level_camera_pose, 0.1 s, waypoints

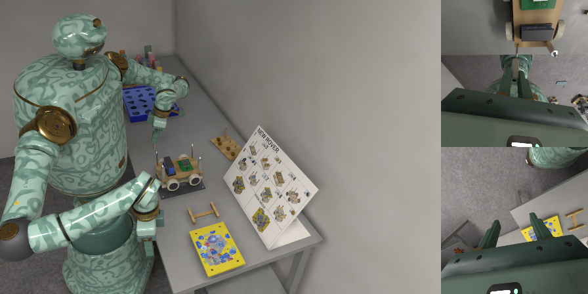R -156 786 588, 1 100 0, -13 0 99, 62. L -225 777 1086, -26 97 -4, 14 0 -99, 14. Base. Camera 1008, 4 59 80, 100 -6 0
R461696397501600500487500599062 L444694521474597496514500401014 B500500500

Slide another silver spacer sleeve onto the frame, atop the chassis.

R461696397500600501487499599062 L445697521474596496515500401000
